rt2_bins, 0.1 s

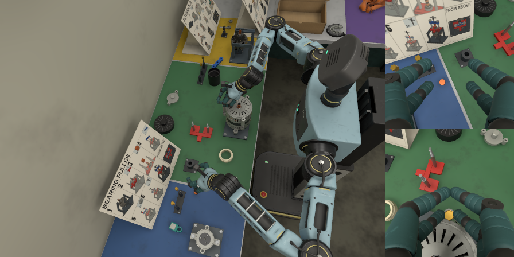R 458 -107 187, 59 15 -79, 24 -97 0, 0, tips 19 -6 130, 19 8 131, -19 12 131, -19 -14 131. L 494 298 236, 61 -28 -74, -42 -91 0, 47, tips 19 32 131, 19 -32 131, -19 -32 131, -19 32 131. Base. Camera 333 563 1198, 21 -43 -88, -97 -22 -12

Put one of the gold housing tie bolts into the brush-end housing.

0 128 128 128 128 128 128 209 128 124 128 128 131 128 128 131 128 128 125 128 128 128 128 128 128 128 147 128 128 128 128 128 128 128 128 128 128 128 128 128 128 128
